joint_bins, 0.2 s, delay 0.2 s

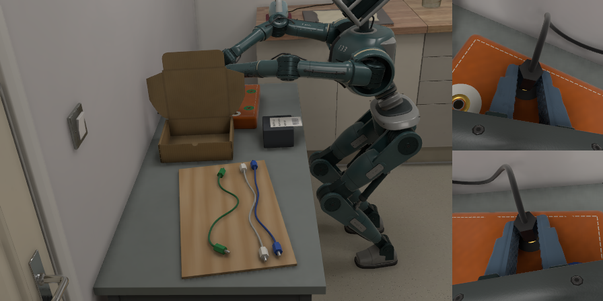R joints 104 10 -120 59 -115 36 67, 748 -55 878, 82 12 -57, 14 -99 -1, 22. L joints 102 7 -120 51 -113 46 72, 765 114 870, 79 11 -60, 14 -99 0, 22. Torso joints 228. Base. Camera 520 2042 1730, 4 -87 -49, -100 -1 -7

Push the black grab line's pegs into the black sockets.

133 132 127 139 118 130 140 1 128 128 128 129 128 128 128 0 128 128 128 128
